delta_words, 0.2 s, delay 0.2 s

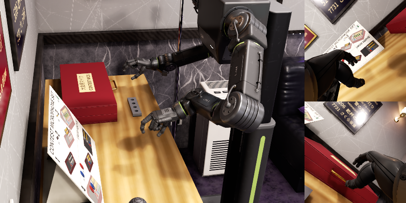R -86 793 1761, -74 64 -17, -63 -76 -15, 49, tips 13 8 105, 20 70 105, 5 70 105, -8 33 55, -18 33 50. L 21 776 1225, -38 92 -5, 90 39 18, 49, tips 13 -9 104, 20 -70 105, 5 -70 105, -8 -34 55, -18 -33 50. Base. Camera 911, 1 47 88, 100 -3 0

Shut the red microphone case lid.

R right 2 up 1 tipaway 0 open 1t500499500i500500500m500500500r500500500l500500500 L right 22 down 3 near 22 tipnear 2 ccw 1 tipleft 1 open 1t500500500i500501500m500500500r500500500l501500500
